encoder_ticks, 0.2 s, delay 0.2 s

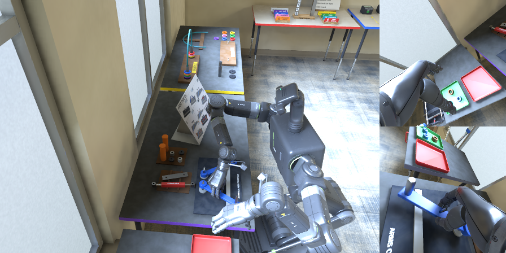R joints 105 18 -108 116 54 -50 67, 409 80 61, -4 4 -100, 67 74 0, 22, tips 15 26 125, 23 63 125, 6 63 125, -10 43 56, -22 42 51. L joints 111 76 -55 91 91 -99 4, 451 460 371, 0 0 -100, -98 21 0, 96, tips 15 12 123, 21 -106 124, 4 -106 125, -13 -107 122, -28 -104 102. Torso joints 185. Base. Camera 664 1043 1313, -8 -77 -63, -99 10 0
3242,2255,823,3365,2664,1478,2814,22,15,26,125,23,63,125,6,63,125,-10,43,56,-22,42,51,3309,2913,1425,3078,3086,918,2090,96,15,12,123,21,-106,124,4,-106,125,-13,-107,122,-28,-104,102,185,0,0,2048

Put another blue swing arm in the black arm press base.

3226,2262,820,3362,2649,1490,2814,7,19,58,113,21,46,119,5,48,118,-10,43,56,-21,41,52,3309,2913,1425,3078,3086,918,2090,96,15,12,123,21,-106,124,4,-106,125,-13,-107,122,-28,-104,102,185,0,0,2048
